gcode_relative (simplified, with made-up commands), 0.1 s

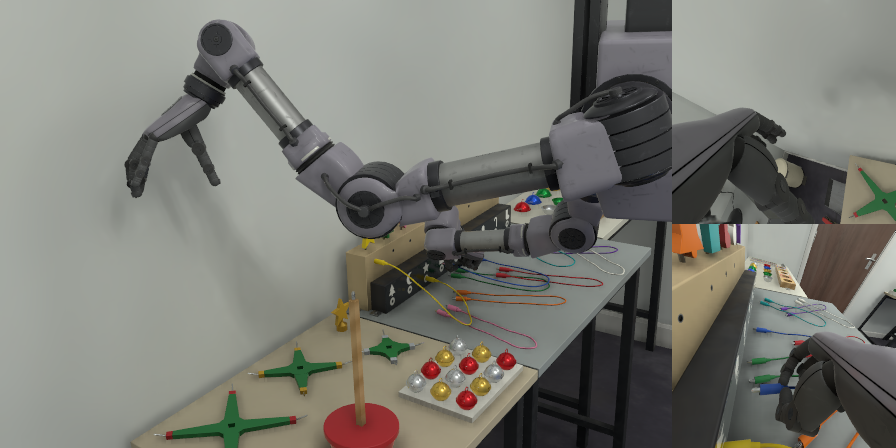R 413 -542 43, 26 -22 -94, -67 -74 -2, 0, tips 14 38 107, 21 52 110, 5 45 63, -12 43 56, -28 40 51. L 694 237 497, -6 9 -99, -86 -51 1, 96, tips 15 12 123, 26 -105 124, 5 -106 125, -16 -106 122, -40 -102 103. Base. Camera 62 1173 806, 35 -88 -34, -94 -34 -6

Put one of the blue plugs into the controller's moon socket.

T1 G91 G1 X4.6 Y21.5 Z-0.5 A0.6 B0.8 C-0.1 S0.0
T1 M100 (index) 0.0 0.8 1.2
